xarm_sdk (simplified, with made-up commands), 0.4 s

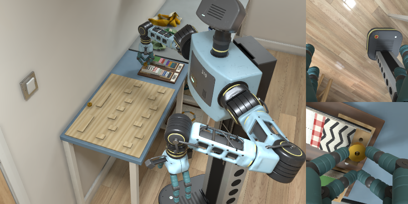R 103 -682 63, 1 0 -100, 94 -34 1, 18, tips 18 -17 130, 19 18 131, -19 6 127, -19 -6 127. L 384 369 397, 0 0 -100, 0 -100 0, 112, tips 19 66 131, 19 -66 131, -19 -66 131, -19 66 131. Base. Camera 676 936 1288, -27 -69 -67, -94 35 2
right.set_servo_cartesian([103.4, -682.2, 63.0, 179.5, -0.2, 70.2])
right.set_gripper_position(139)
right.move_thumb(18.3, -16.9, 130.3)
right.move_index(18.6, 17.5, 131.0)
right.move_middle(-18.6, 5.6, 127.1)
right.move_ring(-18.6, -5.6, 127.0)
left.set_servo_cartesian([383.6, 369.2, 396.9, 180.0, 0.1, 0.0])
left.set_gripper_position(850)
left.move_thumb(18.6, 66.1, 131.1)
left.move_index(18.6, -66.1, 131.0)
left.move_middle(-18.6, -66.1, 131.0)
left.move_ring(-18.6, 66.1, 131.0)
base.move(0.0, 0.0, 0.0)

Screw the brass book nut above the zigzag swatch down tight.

right.set_servo_cartesian([92.1, -668.9, 62.6, 179.8, -0.3, 9.1])
right.set_gripper_position(25)
right.move_thumb(18.4, -0.8, 123.8)
right.move_index(18.6, -8.3, 119.1)
right.move_middle(-18.6, -5.4, 121.5)
right.move_ring(-18.6, 5.3, 121.4)
left.set_servo_cartesian([383.8, 369.2, 396.8, 179.9, 0.1, 0.0])
base.move(0.0, 0.1, 0.0)
